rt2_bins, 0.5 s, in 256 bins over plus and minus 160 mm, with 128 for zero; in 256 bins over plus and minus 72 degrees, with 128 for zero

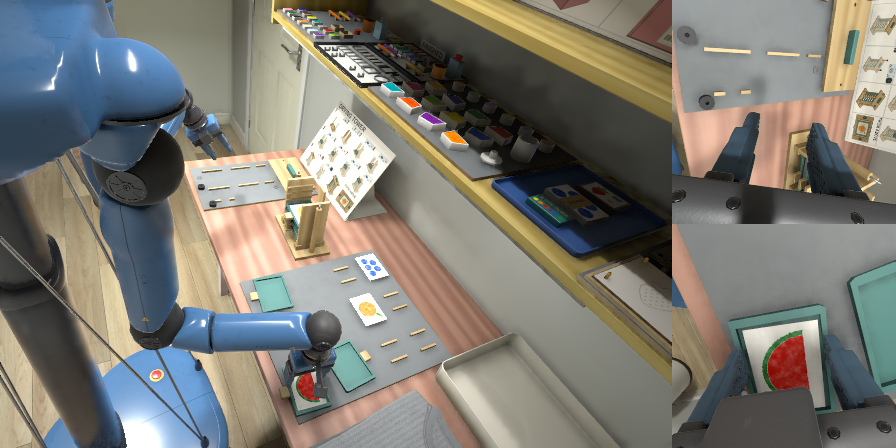R 348 -344 31, 2 12 -99, 98 -20 0, 75. L 421 379 209, 53 0 -85, 82 -23 52, 46. Base. Camera -6 -742 954, 50 58 -64, 83 -53 17

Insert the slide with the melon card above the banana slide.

0 85 122 141 116 130 128 159 128 128 128 128 128 128 131 128 128 128
